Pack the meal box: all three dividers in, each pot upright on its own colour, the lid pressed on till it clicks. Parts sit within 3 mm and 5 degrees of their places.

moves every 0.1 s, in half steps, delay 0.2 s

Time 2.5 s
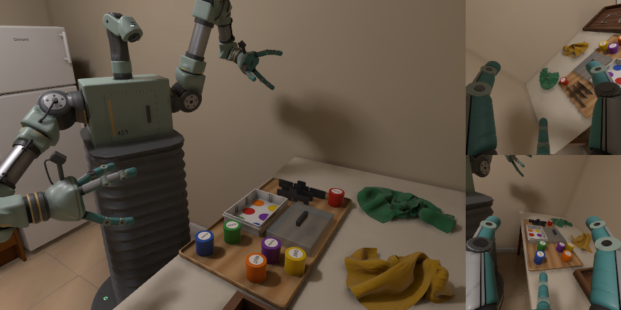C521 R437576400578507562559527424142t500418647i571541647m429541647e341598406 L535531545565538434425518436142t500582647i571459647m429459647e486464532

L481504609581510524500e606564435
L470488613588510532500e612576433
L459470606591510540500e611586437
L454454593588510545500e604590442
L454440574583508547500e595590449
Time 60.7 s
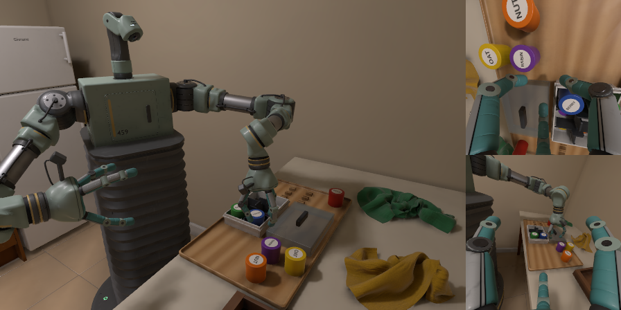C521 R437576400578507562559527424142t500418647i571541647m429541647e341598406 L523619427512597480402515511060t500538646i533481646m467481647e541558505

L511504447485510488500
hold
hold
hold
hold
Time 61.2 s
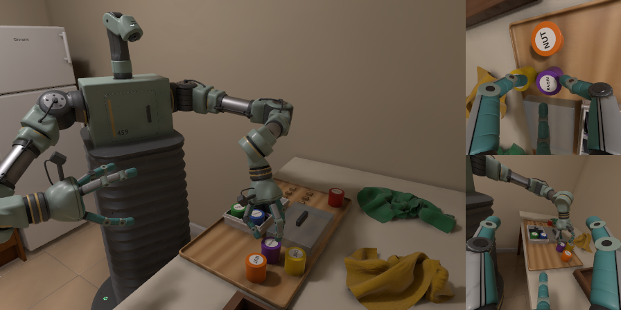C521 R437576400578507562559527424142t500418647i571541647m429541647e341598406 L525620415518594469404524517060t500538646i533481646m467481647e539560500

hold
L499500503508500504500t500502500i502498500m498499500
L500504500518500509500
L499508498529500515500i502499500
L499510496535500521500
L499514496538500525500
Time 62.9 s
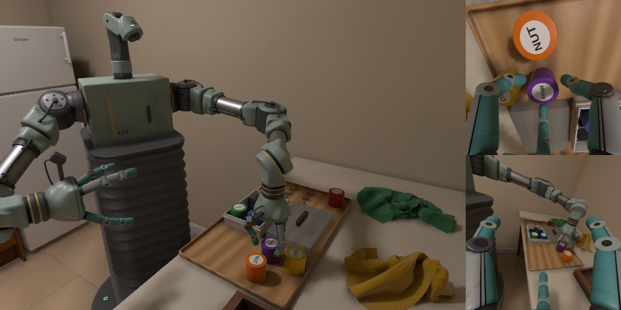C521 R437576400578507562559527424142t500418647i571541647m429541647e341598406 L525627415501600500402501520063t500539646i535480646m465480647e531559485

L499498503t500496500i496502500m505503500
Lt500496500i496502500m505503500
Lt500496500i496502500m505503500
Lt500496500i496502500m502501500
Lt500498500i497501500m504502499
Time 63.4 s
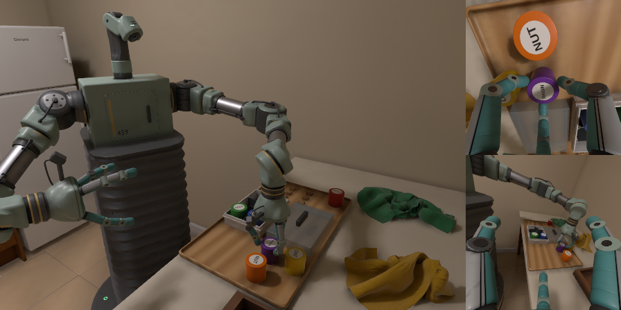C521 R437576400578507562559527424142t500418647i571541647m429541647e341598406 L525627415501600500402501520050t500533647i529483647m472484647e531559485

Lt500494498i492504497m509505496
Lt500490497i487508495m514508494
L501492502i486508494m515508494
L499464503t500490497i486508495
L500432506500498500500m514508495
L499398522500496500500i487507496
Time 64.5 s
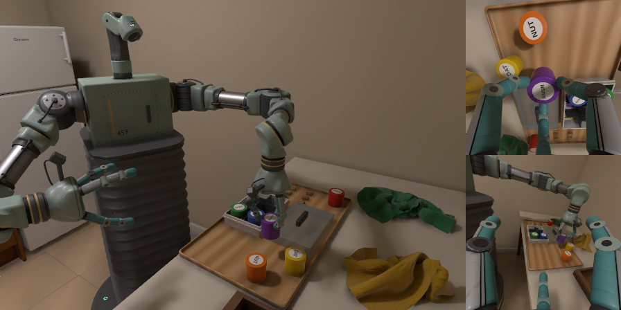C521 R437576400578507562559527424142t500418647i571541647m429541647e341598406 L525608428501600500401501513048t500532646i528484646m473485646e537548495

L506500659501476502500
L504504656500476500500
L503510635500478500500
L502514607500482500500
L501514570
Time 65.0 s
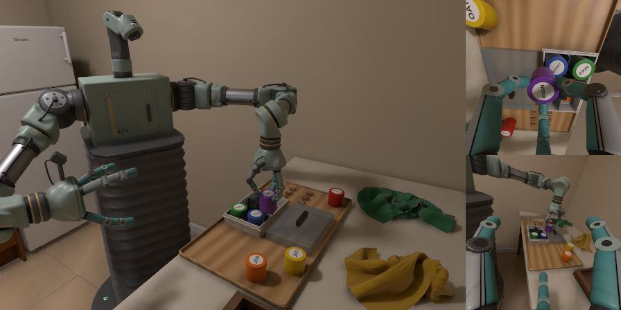C521 R437576400578507562559527424142t500418647i571541647m429541647e341597406 L527609457501600499400501497048t500532646i528484646m473485646e546549523

hold
hold
L498498505
hold
hold
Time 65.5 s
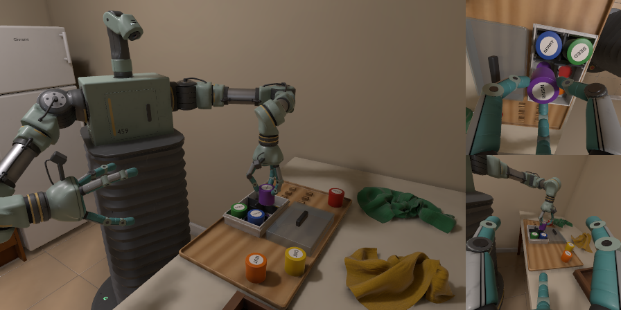C521 R437576400578507562559527424142t500418647i571541647m429541647e341597406 L527611463500600499400500494048t500532646i528484646m473485646e547551531

L499512503502500499500
L501528504
L501548504
L501558502
L499562503
L499558503
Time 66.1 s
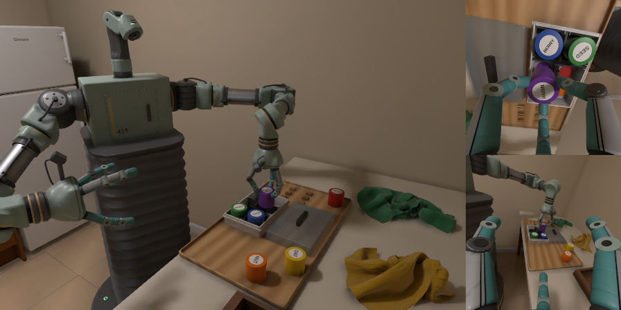C521 R437576400578507562559527424142t500418647i571541647m429541647e341597406 L528617463501600500400501494048t500532646i528484646m473485646e547553531

L499546503
L498532501
L496518501
Lm513507496
hold
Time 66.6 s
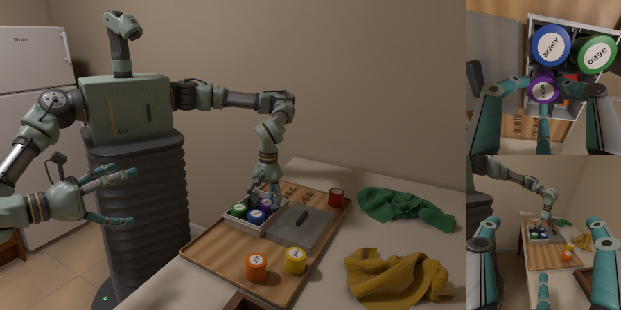C521 R437576400578507562559527424142t500418647i571541647m429541647e341597406 L528626463501600500400501494048t500532646i528484646m473485646e546558531

hold
L499498503
hold
Lt500492498i490505497m510506497
L499498503t500497499i496502499m503502499
L499500503t500501500i501500500m499500500
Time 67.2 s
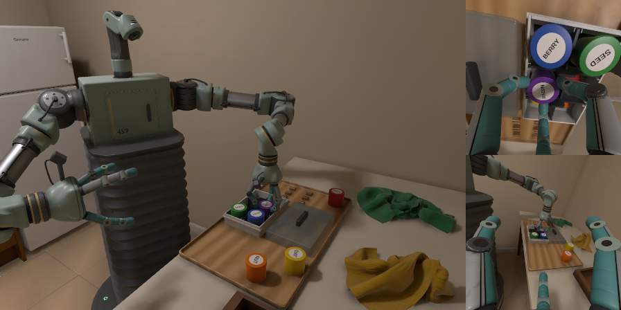C521 R437576400578507562559527424142t500418647i571541647m429541647e341597406 L527626463501600500400501494048t500532646i528484646m473485647e546558531

Lt500502500i502499500m498499500
Lt500504500i503499500m498499500
Lt500505500i504498500m497498500
L498494501t500505500
L497466499t500506501i501499500
L500438489497496499500
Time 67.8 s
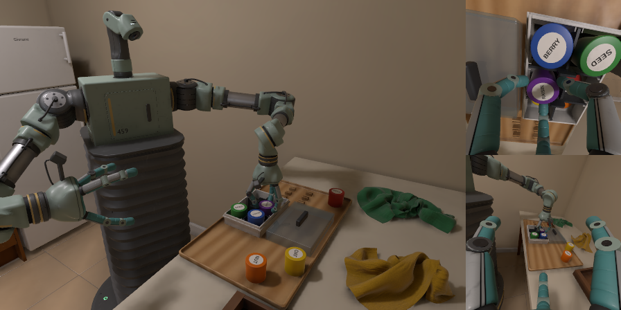C521 R437576400578507562559527424142t500418647i571541647m429541647e341597406 L528627463501600500400501494055t500534646i532482646m469483647e546558531

L507432455492484496500m499499500
L516444420485470493500t500499500m498499500
L521468391480460492500t500499500
L524486377478456491500
L525498372476454492500
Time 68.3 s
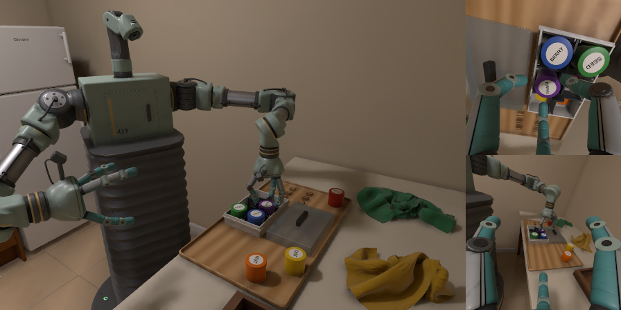C521 R437576400578507562559527424142t500418647i571541647m429541647e341597406 L529618456503600496401502485060t500539647i533481646m467481647e546555525

L525502372476452492500
L527502372475452494500
L527502372473454495500i501500500
L527504372471454496500
L525504374471456497500
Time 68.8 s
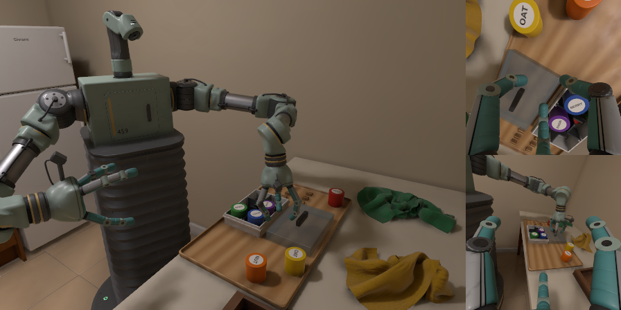C521 R437576400578507562559527424142t500418647i571541647m429541647e341597406 L535618427512598482413501451061t500538647i533481646m466481647e542559508

L522504388474460499500
L517502409478468499500
L512500443485478499500
hold
L501498491
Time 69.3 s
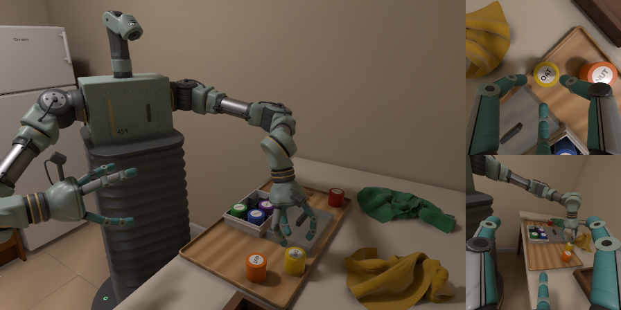C521 R437576400578507562559527424142t500418647i571541647m429541647e341597406 L539619407518594471427493432061t500538647i534481646m466481647e535563494

hold
hold
hold
L500502500508500506500t500502500i501499500m498499500
L499506498517500511500
L501510497528500518500m499499500
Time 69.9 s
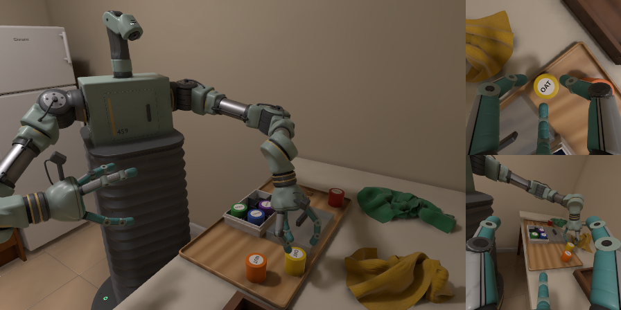C521 R437576400578507562559527424142t500418647i571541647m429541647e341597406 L540619405520593469429492430061t500538647i534481646m466481647e535564493

L501514496536502523500i501499500
L501518496538502525500
L499522496538500525500
L497526499528500518500
L496530501517500511500
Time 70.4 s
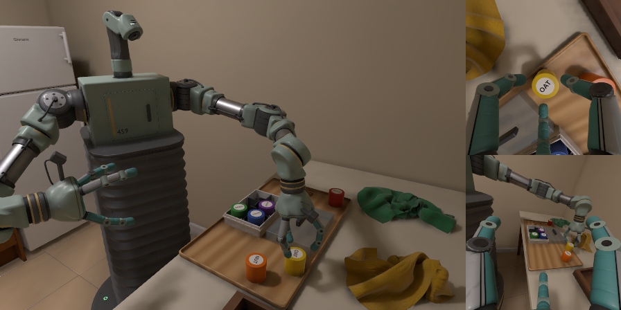C521 R437576400578507562559527424142t500418647i571541647m429541647e341597406 L540622404507599489430497429064t500540647i535480646m465480647e526560479

L497524503
hold
hold
hold
hold
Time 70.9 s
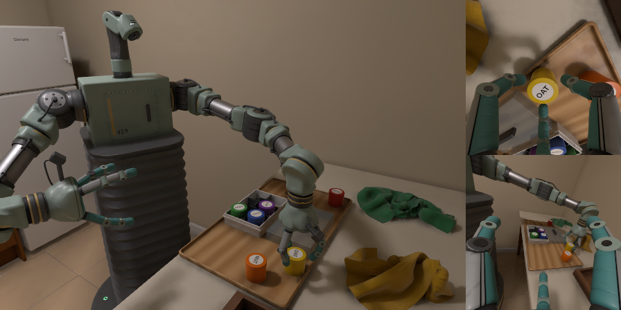C521 R437576400578507562559527424142t500418647i571541647m429541647e341597406 L540627404500600499430500429064t500540647i535480646m465480647e519561472

L499498504
Lt500496500i497502500m504502500
Lt500495500i496502500m505503500
Lt500495500
Lt500495500i496502500m505503500
Lt500495500i496502500m505503500
Lt500495500i496502500m505503500
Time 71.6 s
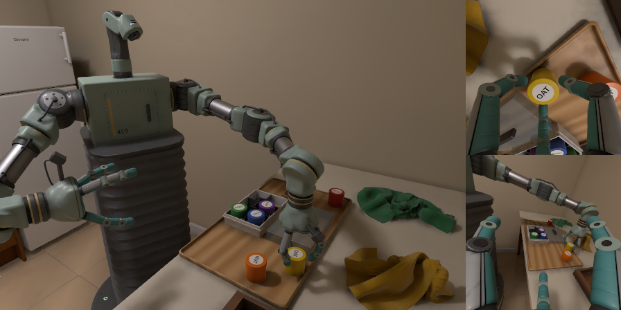C521 R437576400578507562559527424142t500418647i571541647m429541647e341597406 L540628404500600499430500429055t500535647i532482646m470482647e519561472

Lt500499500i496502501m501500500
Lt500497499i497502499m505503498
Lt500492497i491505497m510506496
Lt500488496i486508495m515509494
L498492505t500488496i486508495
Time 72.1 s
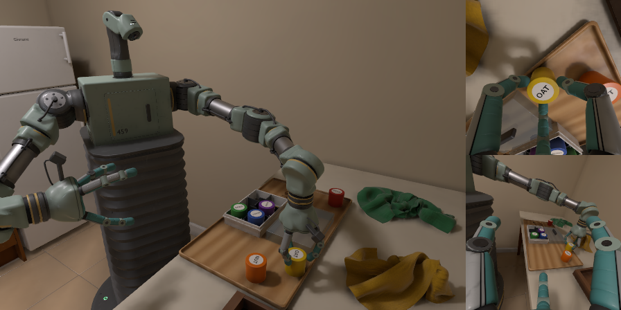C521 R437576400578507562559527424142t500418647i571541647m429541647e341597406 L540628404500600499430500429049t500532647i529483647m472484647e519561472

L498470505
L498440507
L499408515500496500500
L497388529500492500500
L496400561501482502500e554456562
L494424591501472502500e571476592
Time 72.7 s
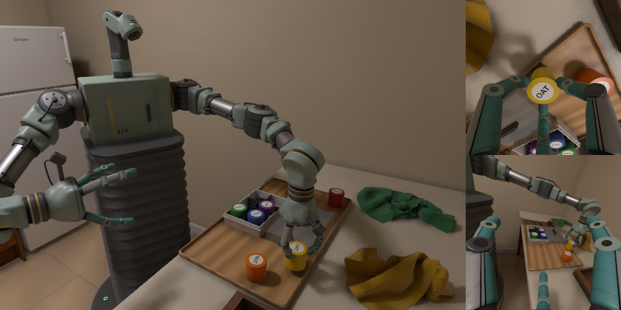C521 R437576400578507562559527424142t500418647i571541647m429541647e341597406 L540617405501600499431500428048t500531646i528484646m473484646e523554475

L495456618501464502500
L494478634500460500500
L493492641500458500500
L491498643500458500500
L491500643501458502500
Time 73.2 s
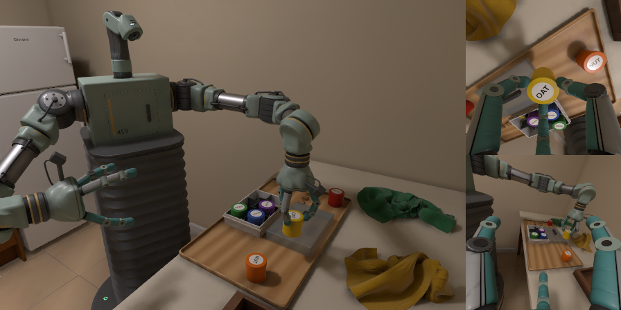C521 R437576400578507562559527424142t500418647i571541647m429541647e341597406 L539607426501600499448499414048t500531646i528484646m473484646e538552497

L491500643501456502500
L491502643501456502500
L491502643503456501500
L493502642503458501500
L492502639503458501500
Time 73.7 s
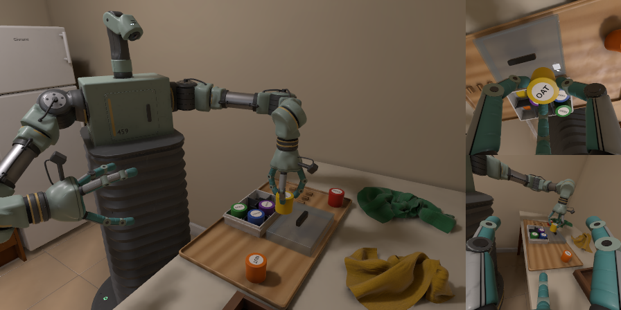C521 R437576400578507562559527424142t500418647i571541647m429541647e341597406 L538608451501600499473499404047t500531646i528484646m473484646e546555524

L493508619500464500500
L493512594500470500500
L496512561
hold
hold
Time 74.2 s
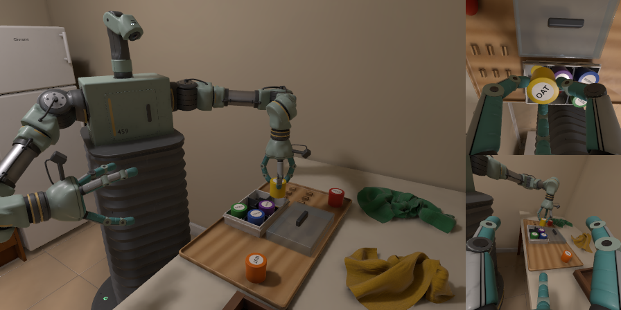C521 R437576400578507562559527424142t500418647i571541647m429541647e341597406 L537610475501600499499499400047t500531646i528484646m473484646e546556545

hold
hold
hold
L496512501
L494530500500498500500
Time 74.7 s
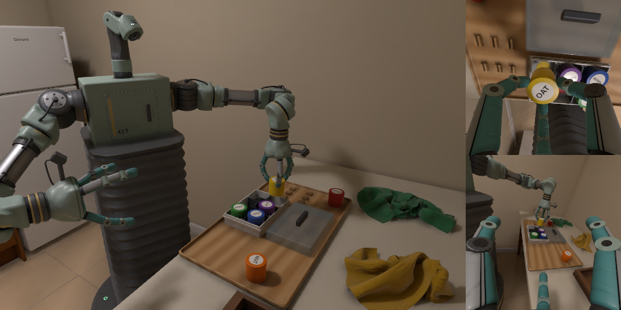C521 R437576400578507562559527424142t500418647i571541647m429541647e341597406 L537611477500600500500500400047t500531646i528484646m473484646e546556547

L494548500
L496560499
L498562501
L498558501
L498544501
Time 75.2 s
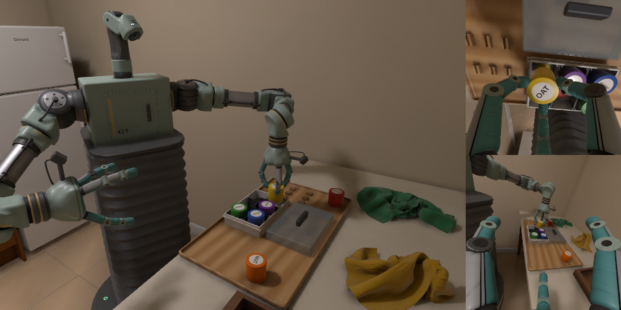C521 R437576400578507562559527424142t500418647i571541647m429541647e341597406 L537620476500600500501500400047t500531646i528484646m473484646e546560547

L498532501
hold
L499508503
hold
hold
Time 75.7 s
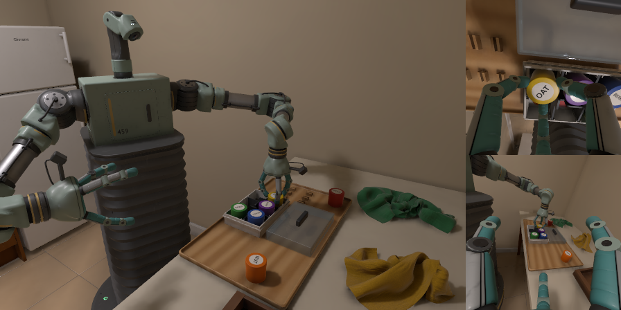C521 R437576400578507562559527424142t500418647i571541647m429541647e341597406 L537626476500600500501500400047t500531646i528484646m473484646e545562546

hold
L498498501t500492498i489506496m510507497
L498500501t500497499i496502499m504502499
Lt500501500i501500500m499500500
Lt500502500i502499500m499499500
Lt500503500i503498500m498498500
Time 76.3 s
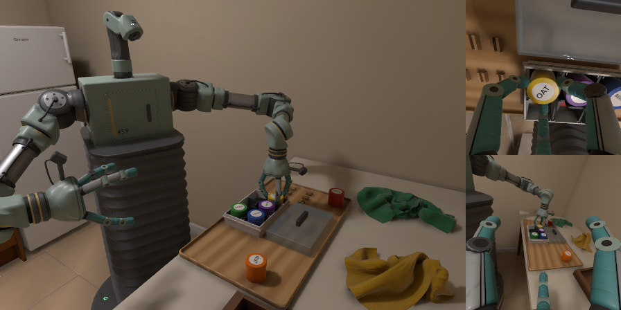C521 R437576400578507562559527424142t500418647i571541647m429541647e341597406 L537627476500600500501500400051t500533646i530483646m471483647e545562547

L498494501t500504500i504498500m497498500
L499472503t500505500m496497500
L506446504499500498500
L535436509497496492500m498499500
L569440514495490487500
L598460520493486481500
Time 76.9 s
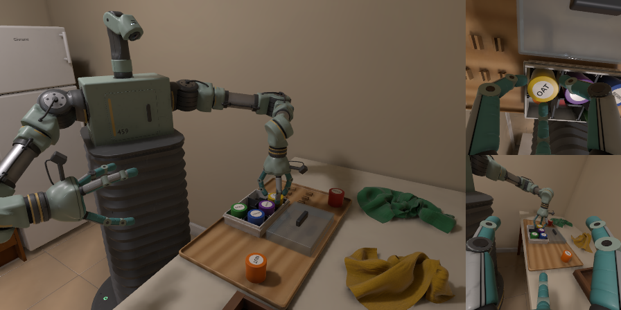C521 R437576400578507562559527424142t500418647i571541647m429541647e341597406 L537623477501600500501500400060t500538647i533481646m467481647e545560547

L616480522493484479500
L626494525490482478500
L630502526489482476500
L631502528488482477500
L630502526487484475500
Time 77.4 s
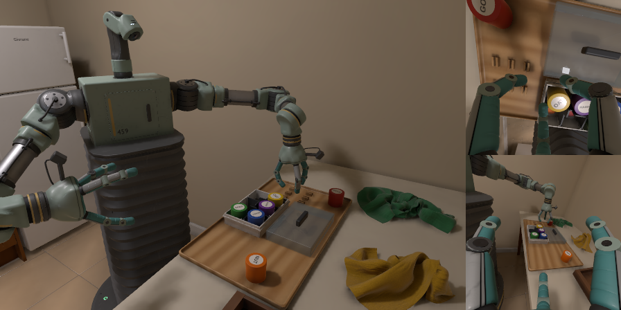C521 R437576400578507562559527424142t500418647i571541647m429541647e341597406 L561617480514599495511493401061t500539647i533481646m467481647e545557554

L628502527487484475500
L626502525488484477500
L610502523489486481500
L587502518490488484500
L555500512494492489500
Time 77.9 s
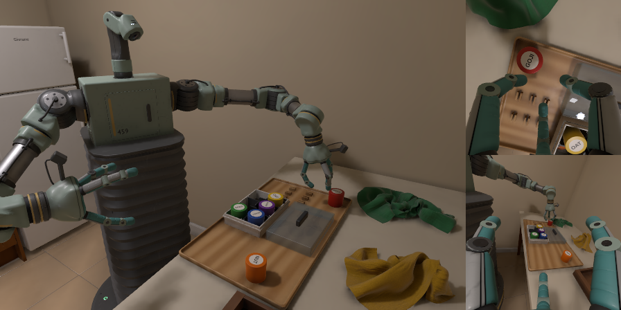C521 R437576400578507562559527424142t500418647i571541647m429541647e341597406 L584618484529595489520483403061t500539647i533481646m467481647e544557557

hold
L508496504499498496500
hold
hold
hold
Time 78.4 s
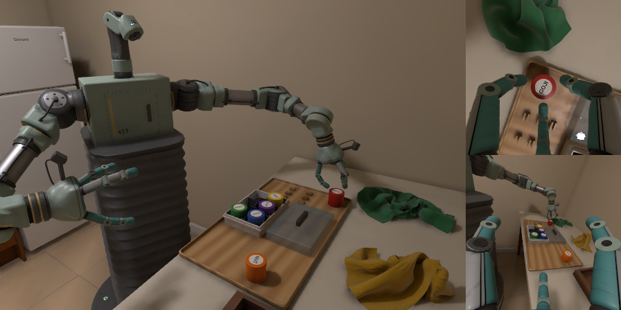C521 R437576400578507562559527424142t500418647i571541647m429541647e341597406 L594619486534593488523479405061t500539647i533481646m467481647e544558558

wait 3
L496496499
hold
hold
L500500500503500509500t500502500i502499500m498499500
L500504500507500521500
L502510499511500532500
L501516496514500540500
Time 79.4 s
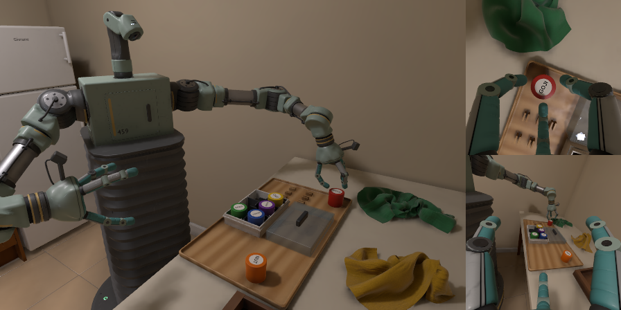C521 R437576400578507562559527424142t500418647i571541647m429541647e341597406 L593619486533594488523480405063t500540647i534480646m466480647e544558556

L501520496515500543500
L501522496515500541500
L499528498511500532500
L497530499507500521500
L496526501
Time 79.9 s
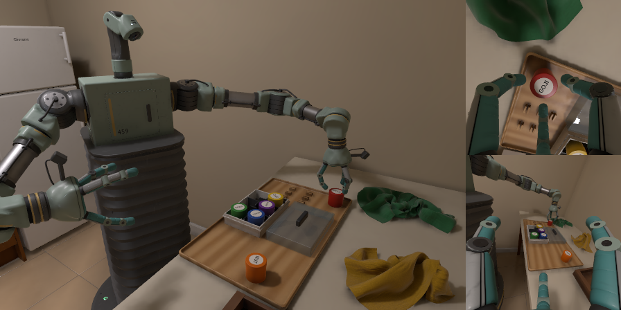C521 R437576400578507562559527424142t500418647i571541647m429541647e341597406 L594624486505600498527497404065t500540647i535480646m465480647e546560542

hold
hold
hold
hold
hold
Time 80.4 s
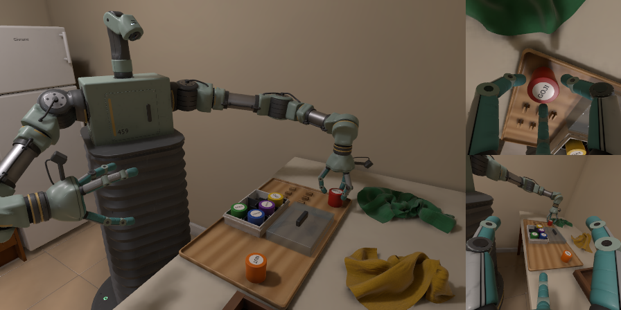C521 R437576400578507562559527424142t500418647i571541647m429541647e341597406 L593628486500600500527500404065t500540647i535480646m465480647e546561538

Lt500495500i496502500m505503500
hold
Lt500495500i496502500
Lt500495500i496502500m505503500
Lt500495500i496502500m505503500
Lt500495500i496502500m505503500
Lt500499500i500501500m501501500
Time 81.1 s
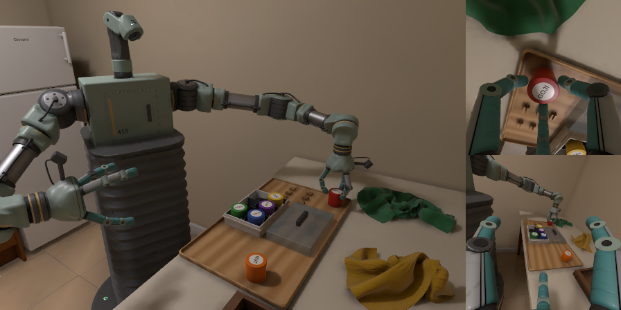C521 R437576400578507562559527424142t500418647i571541647m429541647e341597406 L593628486500600500527500404051t500533647i530483646m472483647e546561538

Lt500496499i495503499m506504498
Lt500491497i489506496m511507495
Lt500488496i485508495m515509494
L498480501
L498450501
L489416500
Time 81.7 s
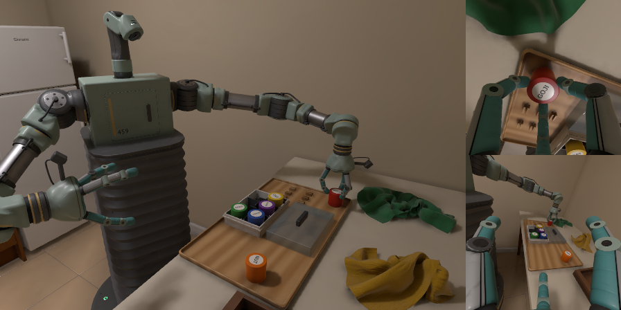C521 R437576400578507562559527424142t500418647i571541647m429541647e341597406 L593627486500600500527500404048t500532646i528484646m473484646e546561538

L473388497
L444388492
L408412486
L377446482
L359474478
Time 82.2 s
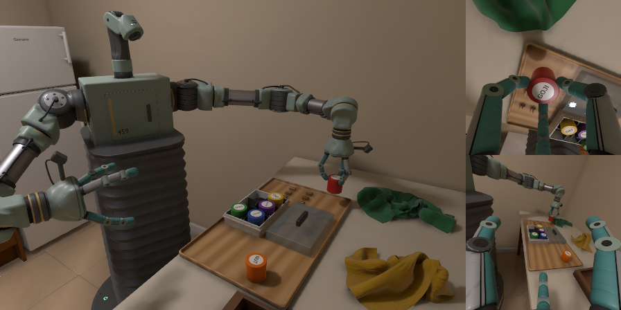C521 R437576400578507562559527424142t500418647i571541647m429541647e341597406 L587610484501600500527500404048t500532646i528484646m473484646e546553543

L352490476
L347498476
L348500478
L348500478
L348500478
